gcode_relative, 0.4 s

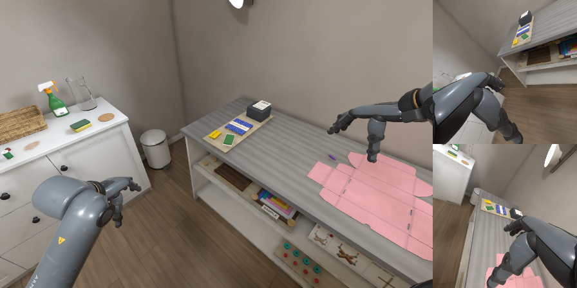R 381 -473 1167, 0 0 -100, 100 0 0, 96, tips 17 -13 122, 29 106 123, 6 107 125, -18 107 121. L 504 146 973, 0 0 -100, -94 35 0, 96, tips 17 13 122, 29 -106 123, 6 -107 125, -18 -107 121. Base. Camera 131 -26 1475, 73 -22 -65, -29 -96 0

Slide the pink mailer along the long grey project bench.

M100 (base) -105.8 12.3 -13.9
